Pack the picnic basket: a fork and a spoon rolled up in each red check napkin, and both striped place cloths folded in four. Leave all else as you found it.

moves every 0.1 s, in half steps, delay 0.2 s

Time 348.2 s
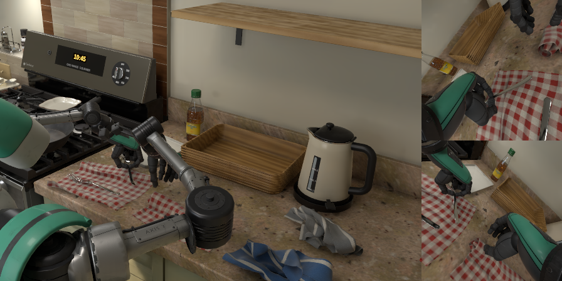C525 R471662528495600502539500592026t515526625i521567625m504567625r487568622l472570609e506627430 L443675565498600500407498462000t517461606i519446608m507456565r490458557l478459552e341633531

L483498477500476502500
L483496477500478502500
L481498477498478502500
L481500477498476502500
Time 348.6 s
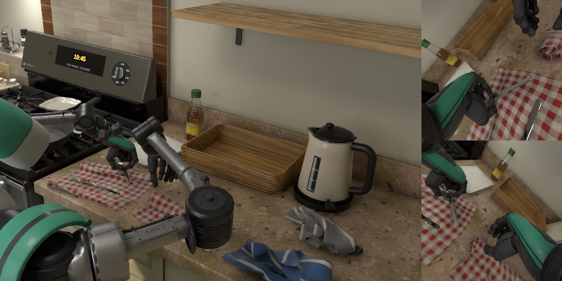C525 R471662528495600502539500592026t515526625i521567625m504567625r487568622l472570609e506627430 L440674561498600499414498449000t517461606i519446608m507456565r490458557l478459552e336631530

L483500477500476502500
L483500479500478502500
L483502479498478502500
L484504481498478502500
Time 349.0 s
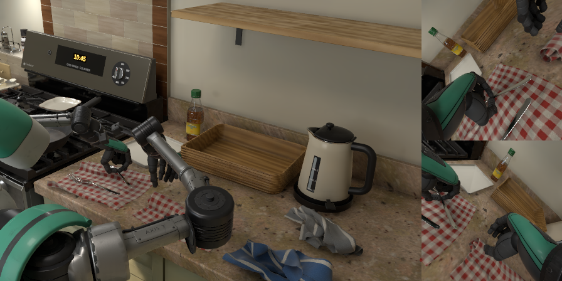C525 R471662528495600502539500592026t515526625i521567625m504567625r487568622l472570609e506627430 L436674556498600498425497434000t517461606i519446608m507456565r490458557l478459552e333630530

L484504481498478500500
L486504480498478500500
L486504482500480502500
L489502484500482502500
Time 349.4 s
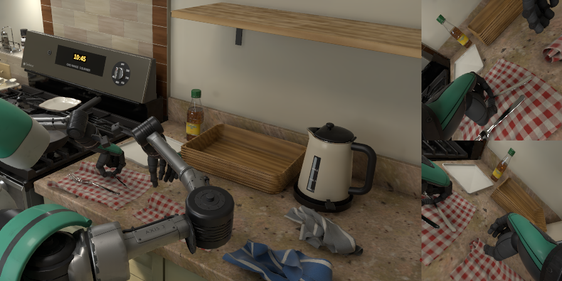C525 R471662528495600502539500592026t515526625i521567625m504567625r487568622l472570609e506627430 L432675552498600497436496423000t517461606i519446608m507456565r490458557l478459552e331630529

L492502489498486502500
L494502493498492502500
hold
hold
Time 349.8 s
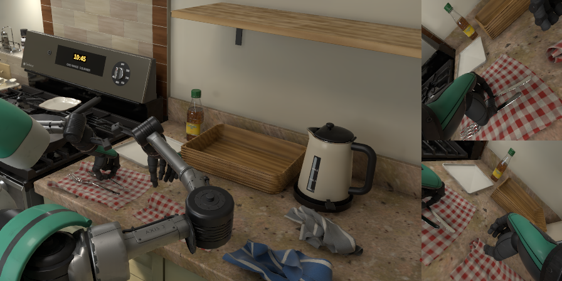C525 R471662528495600502539500592026t515526625i521567625m504567625r487568622l472570609e506627430 L430676549498600496447495415000t517461606i519446608m507456565r490458557l478459552e331630529

hold
L500500500
L498502500
L496508501
L494510501
L494512501
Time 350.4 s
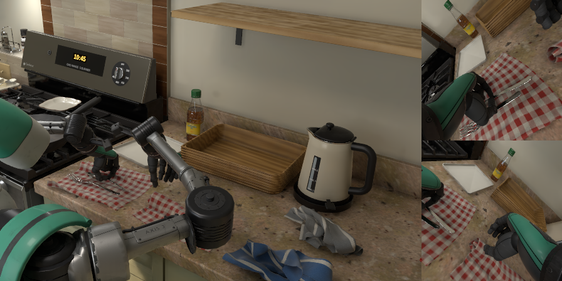C525 R471662528495600502539500592026t515526625i521567625m504567625r487568622l472570609e506627430 L429677549497600496448495415000t517461606i519446608m507456565r490458557l478459552e331630529

L496512501e496498499
L498510498
L498506498
hold
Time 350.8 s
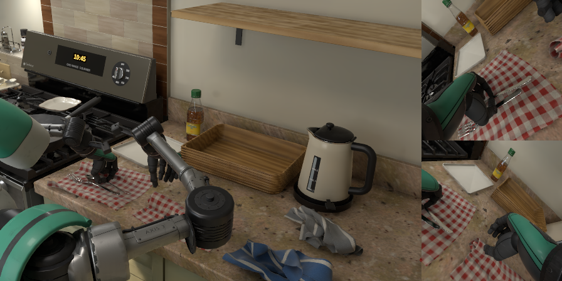C525 R471662528495600502539500592026t515526625i521567625m504567625r487568622l472570609e506627430 L428679549497600496448495415000t517461606i519446608m507456565r490458557l478459552e330631529

L500504500
hold
hold
hold
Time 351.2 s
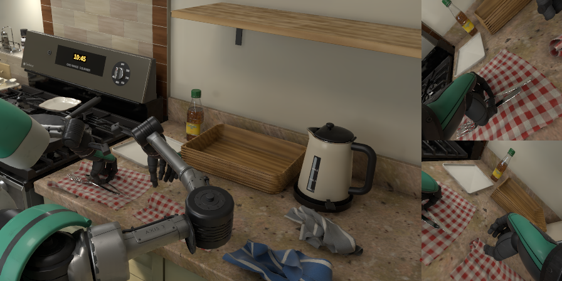C525 R471662528495600502539500592026t515526625i521567625m504567625r487568622l472570609e506627430 L428680549497600496448495415000t517461605i519446608m507456565r490458557l478459552e330630529

Lt500498499i500502499
Lt500499500i500501500
Lt500501500i500499500
Lt500502500i500498500
Lt500503500i500497500
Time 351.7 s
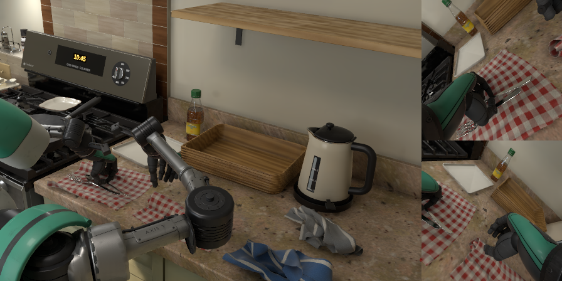C525 R471662528495600502539500592026t515526625i521567625m504567625r487568622l472570609e506627430 L428680549497600496448495415000t517462605i519446608m507456565r490458557l478459552e330631529

Lt500504501i499496500
Lt500504501
Lt500502500i499496500m500500502r500501502l500500501
Lm500501505r500501504l500500503
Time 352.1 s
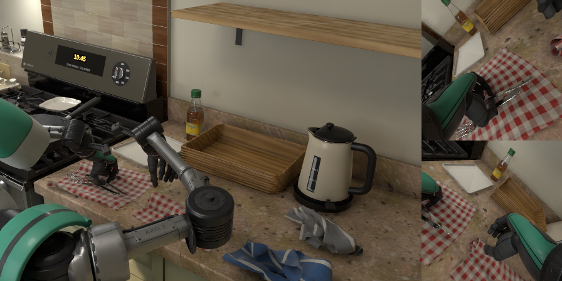C525 R471662528495600502539500592026t515526625i521567625m504567625r487568622l472570609e506627430 L428680549497600496448495415001t517465606i518442607m507456565r490458557l478459552e330631529

Lm500501507l500501503
L500494500t501501500i500498500m499500506
L500486500t500502501m499500504r500500502l500500502
L500480500r500500502l500500502
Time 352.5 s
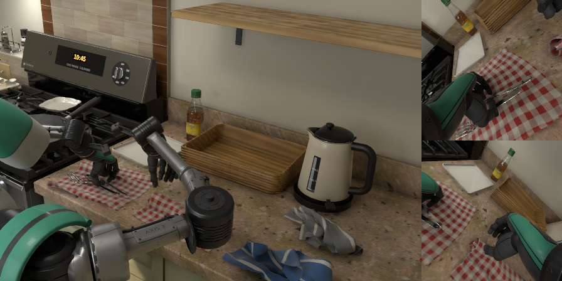C525 R471662528495600502539500592026t515526625i521567625m504567625r487568622l472570609e506627430 L428680549497600496448495415004t517466606i518439608m507457570r490459561l478460555e330631529

L500476500m500500502r500500502
L496472501500502498500t500502500i500499500r500500502l501500502
L488472500r500500502
L476472501501506496500t500505500i499495500r500500502
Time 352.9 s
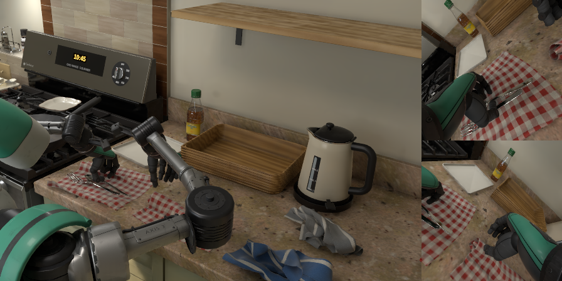C525 R471662528495600502539500592026t515526625i521567625m504567625r487568622l472570609e506627430 L428676549497600496448495415006t517468606i518437608m506457574r490459563l478460557e330630529

L462470502501512494500t500505500l500501501
L449468502501516494500t500505500i499495500
L445468503501518494500t499506501i499494500
L453472501501516494500t499505500r500500501
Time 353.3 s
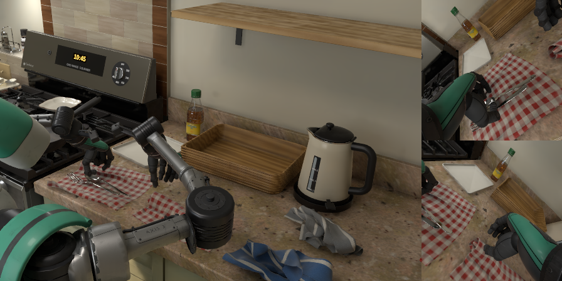C525 R472662528495600502539500592026t515526625i521567625m504567625r487568622l472570609e506627430 L422670550500600496443497418014t517473606i517433608m506457574r490459565l478461559e323629527

L467480501501512496500t499505500i499495500
L482488502
L492494502500502498500
hold
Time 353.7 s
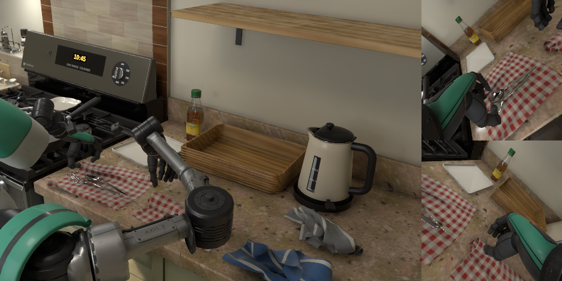C525 R471662528495600502539500592026t515526625i521567625m504567625r487568622l472570609e506627430 L413665550504600497435500424023t516480606i516426608m506457574r490459566l478461559e311629521

hold
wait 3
Lt501502503i500497505m500500504r500501501
Lt502510513i500487514m499497520r500502512l501502505
L500500498t500520517i501476516m498477542r499491538l501499526
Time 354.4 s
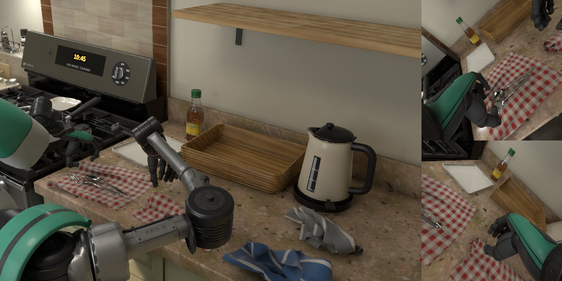C525 R471662528495600502539500592026t515526625i521567625m504567625r487568622l472570609e506627430 L413665551504600497434500425025t516481607i516425608m506457574r490459566l478461559e310629521

Lt498527512i503475509m498445544r497456553l497476546
L500500500t499521504i505485502m499448528r498439541l492441538
Lt499511499m500466508r499450516l492438515
Lt499504499i502499500m500483500l496463498
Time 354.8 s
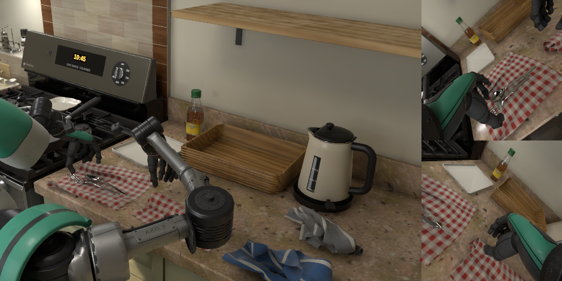C525 R471662528495600502539500592026t515526625i521567625m504567625r487568622l472570609e506627430 L413665550504600497434500425069t517501624i517400625m504434618r489450607l479459588e310629521

Lr500487497l501487495
Lr500492498l501495497
Lr500496499l500497498
R496500499 L496498499t500495502i500502501m500501500
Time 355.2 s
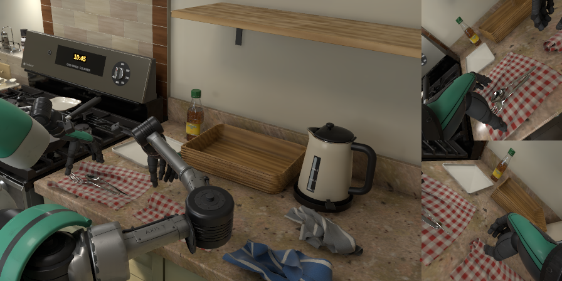C525 R471662528495600502539500592026t515526625i521567625m504567625r487568622l472570609e506627430 L413665551504600497434500425096t515512623i521395624m504395626r488398623l472399604e310629521

R489500498t500499500i500501500m500501500r500501500l500501500 L492500500t500498501m500502500r500502500l500501501
R481500496 L485500499500498500500t500496501i500504501m500505500r500505500
R472500493502500498500t500499500r500501500 L479500498t500495501i500506501m500507500r500505500l500502501
R468500492m500501500 L473498499502498498500t500494500i500506500m500504499r500505500l500503501
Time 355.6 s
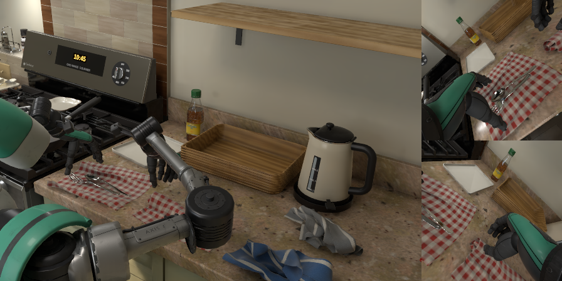C525 R471662528495600502539500592026t515526625i521567625m504567625r487568622l472570609e506627431 L412665550504600497434500425096t515509624i521396625m504395626r488395622l472400604e309629520

R467500490t500499500i500501500m500501500r500501500l500501500 L471498498502496498500t500493500i500507500m500506500r500507500l500504502
R465500491502500500500 L473498497t499496500i500504500m500505500r500505500l500506503
R465502491t500498500i500501500m500501500r500501500l500502500 L473500499500498500500t499494500i500506500m500508500r500506500l500507503
R466502493i500501500r500501500 L473500499500498500500m500510500r500505500l500507503
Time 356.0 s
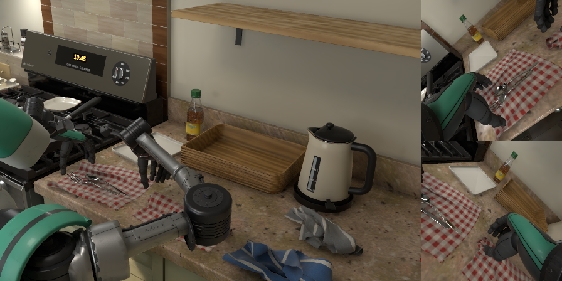C525 R464662527496600503539499592028t515525625i521568625m504569625r487569622l472571609e505626432 L407665550506600498436502423085t516502625i521404626m504401625r488402622l472403606e305630517

R466502493i500501500m500502500r500502500 L473500499502496498500t500494500i500506500m500507500r500507500l500505501
R465500491502500500500i500501500r500501500 L473498497502496498500t500491500i500509500m500505500r500510500l500506501
R465500491t500499500i500501500r500501500l500501500 L471498498t500489500i500506500m500507500r500507500l500506500
R468502492i500501500 L473500497500498500500t500490500i500509500m500510500r500505500l500506499
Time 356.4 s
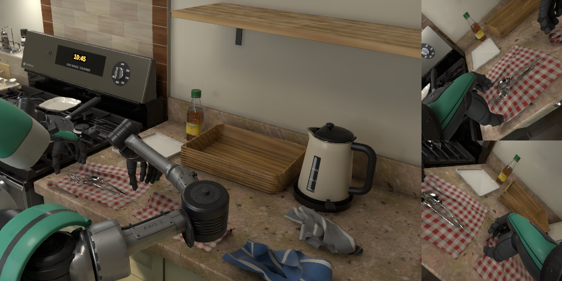C525 R457663525496600504539498592031t515523625i521570625m504570625r487571622l472573609e504626435 L401665550506600498438503422070t515496625i521411626m504412625r488409622l472411609e300630513

R468506494 L477504499500498498500t500491500i501505500m500506500r500505500l500505498
R469508496502500500500 L483506497500498498500t500497500i501504500m500505500r500505500l500501499
R471512496 L487510495t500497500i500505500m500505500r500505500l500503500
R473516495 L489512494t500497500i500505500m500505500r500505500
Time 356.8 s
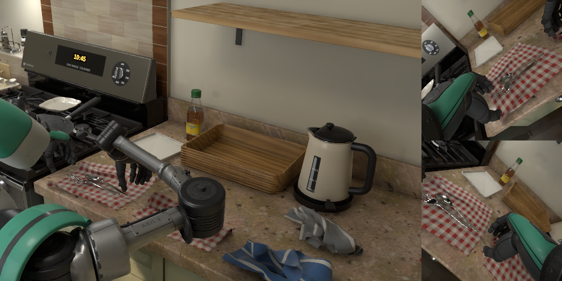C525 R450663524496600505539497592033t515523625i521571625m504571625r487571622l472573609e502626438 L396665550508600499439504421048t515484625i521421626m504421625r488418622l473421609e295631508

R473518497 L491512494t501494499i500504499m500501499r500506500l500505500
R475516499 L493512493t500499500i500502500m500502500r500502500l500501500
R475516499 L493512495t500498500i500502500m500501500r500503500l500502500
R481512498 L495510497t501492499i500505500m500503500
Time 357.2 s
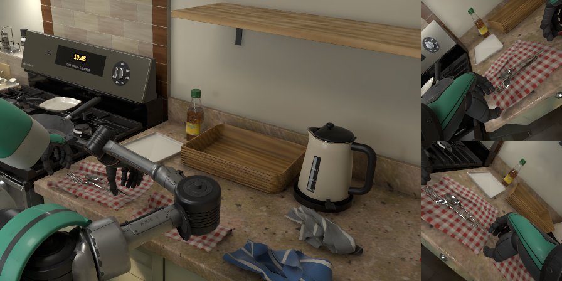C525 R444667523496600506539496592033t515523625i521571625m504571625r487572622l472573609e500627441 L393667549508600499440504420039t515480624i521426625m504426625r488425622l473424609e292632506

R489508498 L497506496t500499500i500501500m500499500
R496502499 Lt500493499i500504500m500503500
R498500498 Lt499503500i500499500m500501500
hold
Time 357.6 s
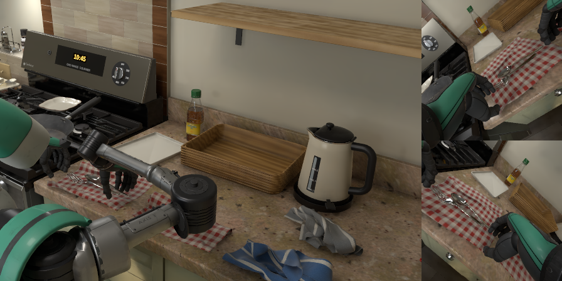C525 R440669523496600506539496592033t515523625i521571625m504571625r487572622l472573609e498628443 L392670548508600499439504420031t516475624i521430625m504427625r488428622l473426609e291632505

hold
R498502500i500499500l501500500 L500502498i499500500r500501500l500501500
R496508499t500503500i500497500m500497500r500497500l501497500 L501506496t501495500i500503500m500501500r500504500l500503500
R493514497t501504500i500498500m500499500 L502514491t500499500i500502500m500502500r500502500l500502500
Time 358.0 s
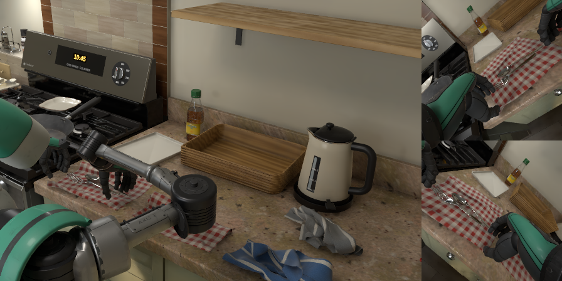C525 R439669523496600506539496592033t515523625i521571625m504571625r487572622l472573609e498628443 L392670548508600499440504420033t515477624i521429625m504429625r488428622l473426609e291632504

R491518496t501511498i500496499m500497499r500496500l500496500 L502518489t500498500m500501500r500504500l500504500
R491518496t500502500i500499500m500499500 L502520489t501489498i500506499m500504500
R491518496t500507498i500496499m500497499 L502518491t500498500i500503500
R495516497t500497501i500500501m500499501 L501514496t501492498i500505499r500504500l500504500
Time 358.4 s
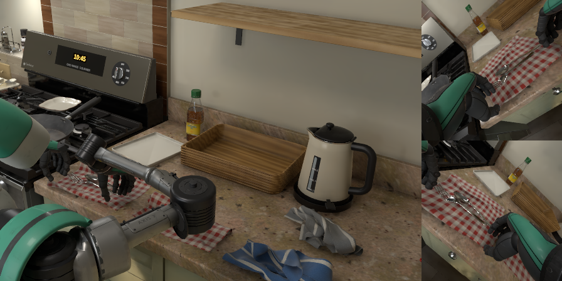C525 R438672523496600506539496592026t515528624i521568625m504569625r487568622l473570609e498629444 L392672547508600499440504420030t515475624i521431625m504430625r488431622l473429609e291632504

R498514500t500502500i500499500m500499500 L502512498t499504501i500499500r499500500l500501500
R500512500t500496501 L502510498t500497500i500502500m500501500r500504500l500504500
R500510500 L500510498t499505502i500498501r500498500l500498500
R500510500 L500508500t500503501
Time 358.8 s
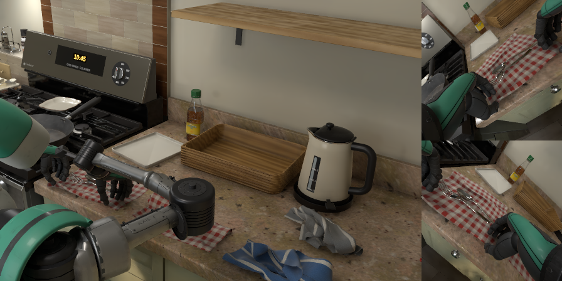C525 R437676522496600506539496592022t515530624i521567625m504567625r487567622l473569609e497630444 L393676546508600499440504420019t516468623i521436625m504433625r488435622l472433609e291633504

R500510500i500501500 L500508500
L500506500m500499500
R500504498 L500504500
L500502500
